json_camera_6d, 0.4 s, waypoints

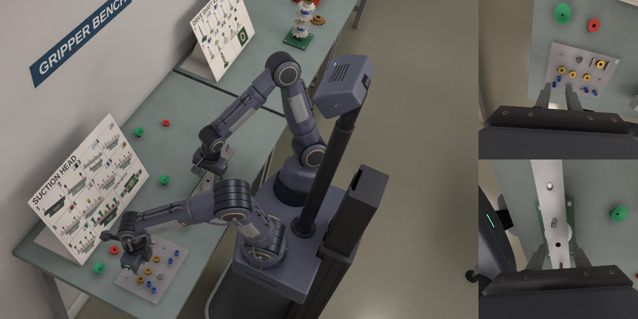R -110 64 1826, -10 59 80, -89 -42 20, 51. L -304 325 1555, -6 64 77, 29 -73 62, 29. Base. Camera 1571, 12 -62 -77
{"right": {"position": [-0.110, 0.064, 1.826], "rotation": [-0.455, 0.688, -0.565, -0.885, -0.420, 0.201], "gripper": 0.051}, "left": {"position": [-0.304, 0.325, 1.555], "rotation": [-0.955, -0.260, 0.142, 0.290, -0.726, 0.624], "gripper": 0.029}, "base": [0.000, 0.000, 0.000]}

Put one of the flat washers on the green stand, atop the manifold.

{"right": {"position": [-0.097, -0.008, 1.827], "rotation": [-0.734, 0.495, -0.464, -0.672, -0.628, 0.393], "gripper": 0.051}, "left": {"position": [-0.279, 0.338, 1.608], "rotation": [-0.882, -0.179, 0.436, 0.433, -0.672, 0.601], "gripper": 0.029}, "base": [0.000, 0.000, 0.000]}
